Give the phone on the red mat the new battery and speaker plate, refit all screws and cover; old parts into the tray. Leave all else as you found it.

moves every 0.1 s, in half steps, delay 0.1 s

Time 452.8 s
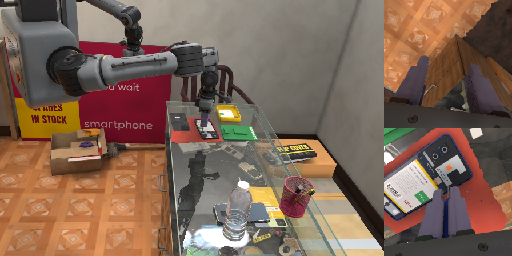C530 R528678568500600500473500404009e503586502 L440667663500600499582500557050e371572677

R497504499500618500500
R497504499500620500500e500500500
R497504499501620502500
R497504499501618502500e500498500
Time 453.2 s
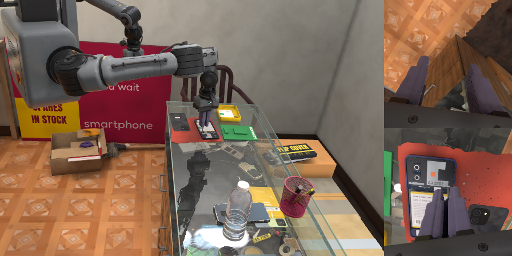C530 R527678568500600500408500461009e503586502 L440667663500600499582500557050e371572677

R496504498500618500500
R497504499500618500500e499496503
R497504499501620502500
R497504499501618502500e499500503
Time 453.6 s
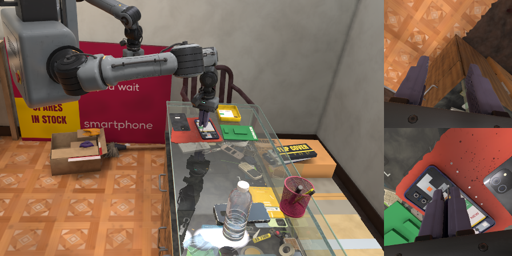C530 R527678568500600500412500548009e503586502 L440667663500600499582500557050e371572677

R497502499498606501500e498496505
R497502499498590501500
R498502501500552500500
R497502499501516502500
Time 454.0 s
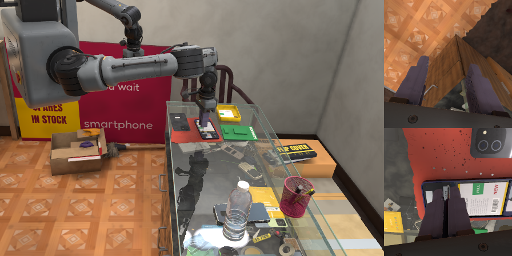C530 R527678568500600500468500595009e503587502 L440667663500600500582500557050e371572677

hold
hold
R497502499498500501500
hold
